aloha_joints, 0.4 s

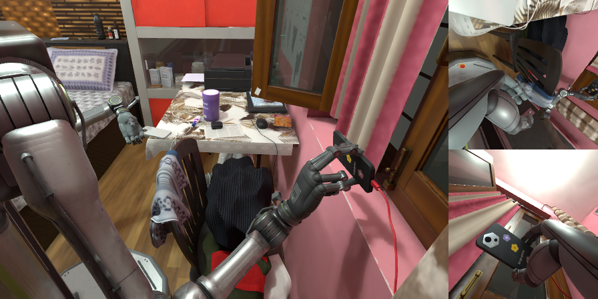R joints 0 34 97 -118 -57 129, 586 -593 1053, 77 -58 27, -20 18 96, 72, tips 18 18 148, 28 108 149, 7 108 149, -12 51 67, -26 50 61. L joints -1 31 107 104 -92 86, 396 212 888, -29 -91 30, -21 36 91, 38, tips 18 -28 148, 25 -84 149, 4 -83 149, -15 -84 145, -33 -86 130. Torso joints 718. Camera 72 -736 1400, 55 63 -55, 75 -66 0
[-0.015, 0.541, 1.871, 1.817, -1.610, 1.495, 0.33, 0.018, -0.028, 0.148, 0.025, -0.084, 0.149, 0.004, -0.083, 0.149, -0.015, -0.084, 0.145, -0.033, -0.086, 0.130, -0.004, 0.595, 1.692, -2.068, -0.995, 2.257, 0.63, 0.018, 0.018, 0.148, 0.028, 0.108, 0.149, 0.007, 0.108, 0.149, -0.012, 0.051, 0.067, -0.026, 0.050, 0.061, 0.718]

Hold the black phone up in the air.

[-0.013, 0.550, 1.887, 1.826, -1.603, 1.512, 0.33, 0.018, -0.028, 0.148, 0.025, -0.083, 0.149, 0.004, -0.083, 0.149, -0.015, -0.085, 0.145, -0.033, -0.087, 0.130, -0.003, 0.605, 1.710, -2.047, -0.989, 2.238, 0.50, 0.021, 0.056, 0.138, 0.026, 0.088, 0.148, 0.007, 0.091, 0.147, -0.012, 0.051, 0.067, -0.025, 0.049, 0.061, 0.711]
